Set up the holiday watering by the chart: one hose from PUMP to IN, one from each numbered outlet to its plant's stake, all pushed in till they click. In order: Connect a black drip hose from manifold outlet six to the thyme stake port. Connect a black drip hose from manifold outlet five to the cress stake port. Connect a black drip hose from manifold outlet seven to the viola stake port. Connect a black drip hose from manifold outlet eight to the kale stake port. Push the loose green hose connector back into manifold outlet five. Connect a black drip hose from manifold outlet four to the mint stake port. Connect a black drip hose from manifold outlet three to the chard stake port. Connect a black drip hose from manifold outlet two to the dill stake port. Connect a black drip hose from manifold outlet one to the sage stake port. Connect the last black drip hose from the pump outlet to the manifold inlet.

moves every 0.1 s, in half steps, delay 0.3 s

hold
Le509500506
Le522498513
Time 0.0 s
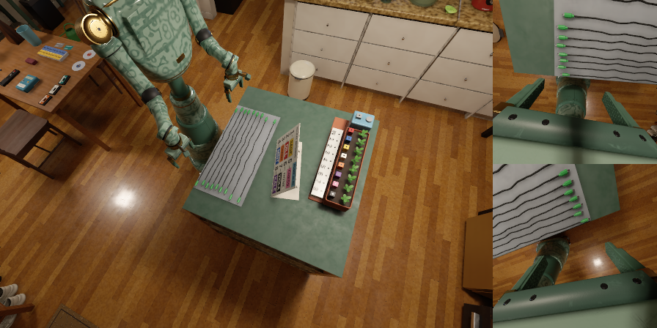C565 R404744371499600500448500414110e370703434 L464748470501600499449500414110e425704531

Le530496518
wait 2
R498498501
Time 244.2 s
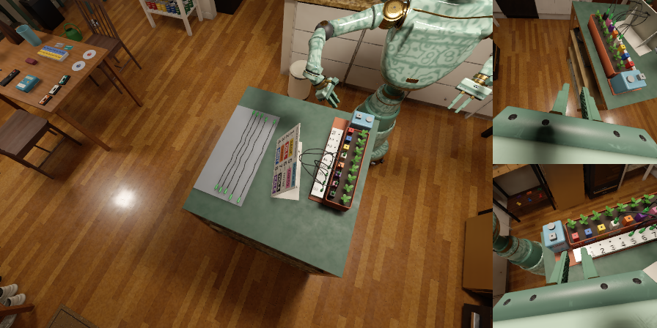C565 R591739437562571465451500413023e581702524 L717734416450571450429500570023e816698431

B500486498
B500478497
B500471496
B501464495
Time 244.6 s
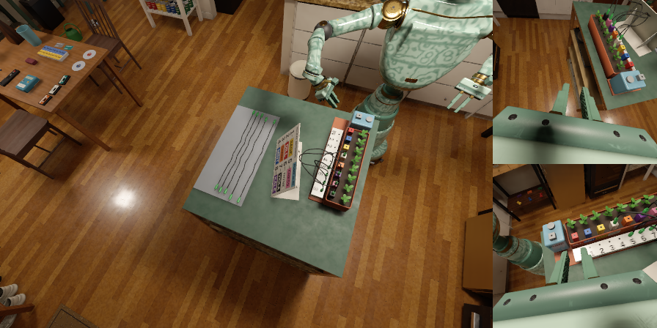C565 R589738437562571466451500413023e578702524 L716735417450570450429500570023e815698433

B501459494
B500454494
B500450494
B500448493
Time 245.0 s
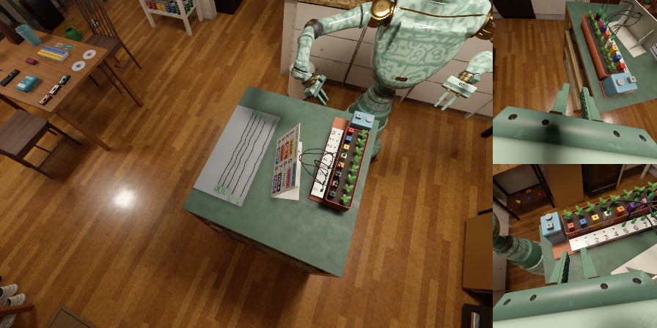C565 R575738442561571465450500413023e567702529 L702734421450570450429500571023e803698435

B500447493
B500447493
B500449494
B500452494
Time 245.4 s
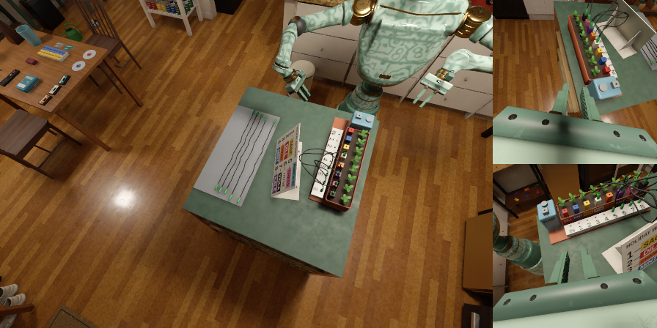C565 R553739451561571463449500414023e548702537 L679734427449571451431500572023e781698439

B501456494
B501462495
B500468496
B500475497
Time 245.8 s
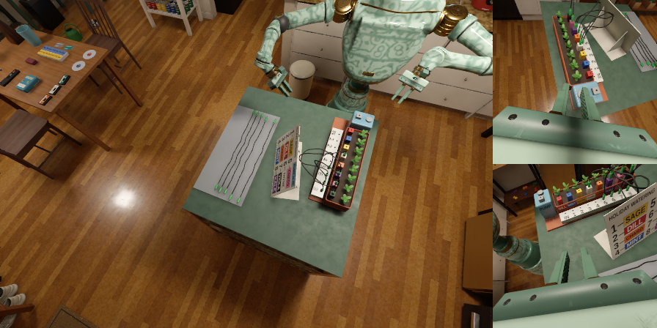C565 R531739460560571462447500415023e527702547 L657734434448571452432500574023e759698444

B500483498
B500491499
hold
hold
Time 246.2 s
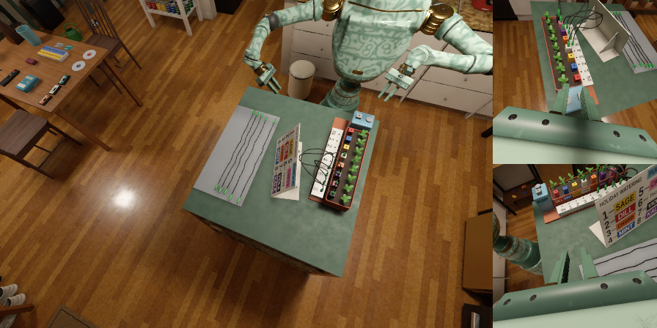C565 R518739465560570462446500416023e514702553 L644734438447571453433500574023e744698447

hold
hold
hold
B500499500
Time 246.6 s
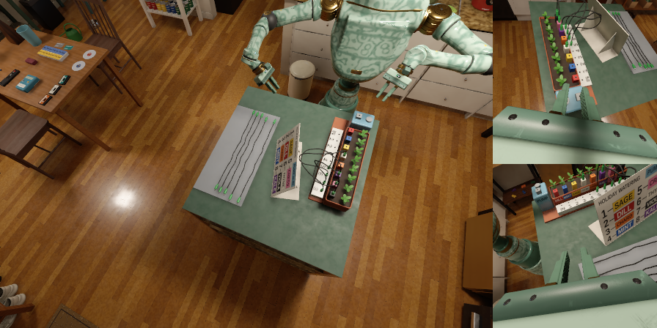C565 R518738466559571462446500416023e512702554 L643734438447571453433500574023e742698448

B500496499
B500492498
B500487498
B500482497
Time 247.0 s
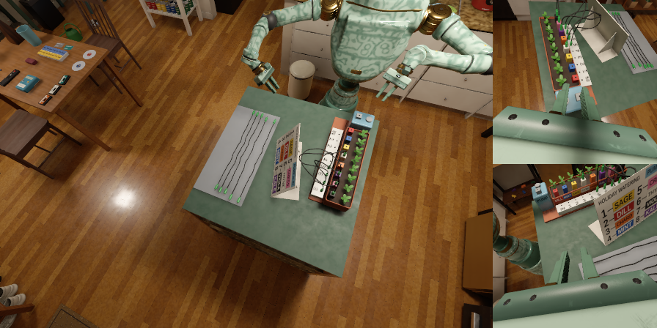C565 R517739466559571462446500416023e512702554 L642734438447571453433500574023e742698448

B500478496
B500475495
B500471494
B501467493
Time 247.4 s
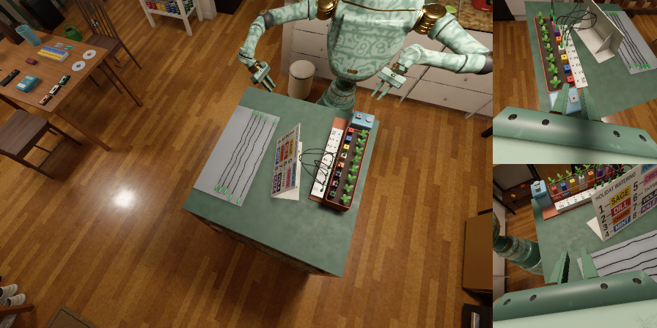C565 R511738469559571461445500416023e507702556 L636734440447571453434500575023e736698449

B501463493
B500459492
B500456491
B500454491
